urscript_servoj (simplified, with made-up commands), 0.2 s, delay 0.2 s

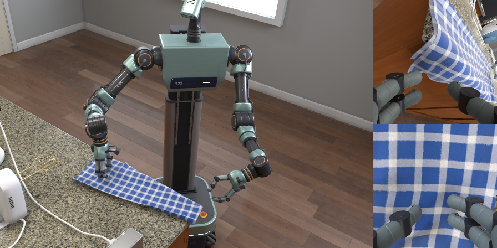R joints 17 46 100 54 -106 33, 487 -431 957, 11 10 -99, 92 -40 6, 28, tips 0 -23 146, 12 22 146, -12 22 147. L joints 33 -2 59 63 -81 70, 628 6 922, 16 -89 -42, -38 -45 81, 28, tips 0 23 145, 12 -22 147, -12 -22 146. Torso joints 739. Camera 1742 -362 2061, -81 17 -56, 17 98 6
right: servoj([0.2889, 0.8110, 1.7405, 0.9397, -1.8531, 0.5673])
right: rq_move(199)
right: set_thumb([0.000, -0.023, 0.146])
right: set_index([0.012, 0.022, 0.146])
right: set_middle([-0.012, 0.022, 0.147])
left: servoj([0.5826, -0.0418, 1.0326, 1.0922, -1.4061, 1.2197])
left: rq_move(199)
left: set_thumb([0.000, 0.023, 0.145])
left: set_index([0.012, -0.022, 0.147])
left: set_middle([-0.012, -0.022, 0.146])
set_torso([0.739])

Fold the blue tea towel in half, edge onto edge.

right: servoj([0.1917, 0.9710, 1.7807, 1.1517, -1.7672, 0.3138])
right: set_index([0.012, 0.021, 0.146])
left: servoj([0.5688, -0.0464, 1.0227, 1.0700, -1.3840, 1.0669])
left: set_thumb([0.000, 0.022, 0.145])
left: set_index([0.012, -0.022, 0.146])
